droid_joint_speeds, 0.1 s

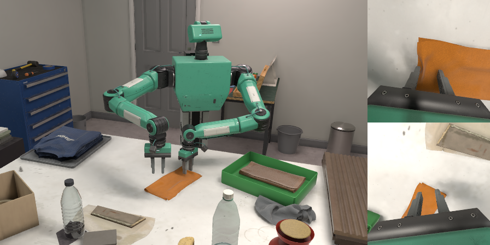R joints 83 39 -86 74 -95 89 39, 709 -299 969, -1 0 -100, -9 -100 0, 30. L joints 70 2 -98 91 -111 82 -43, 459 -130 827, 1 -1 -100, 71 -71 2, 41. Torso joints 673. Base. Camera 2026 -377 1687, -93 13 -35, 13 99 2

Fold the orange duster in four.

[0.00, 0.00, 0.00, 0.00, 0.00, 0.00, 0.00, 0.73, -0.02, -0.01, -0.02, -0.01, -0.02, -0.02, 0.00, 0.63, 0.000, 0.000, 0.000, 0.00]
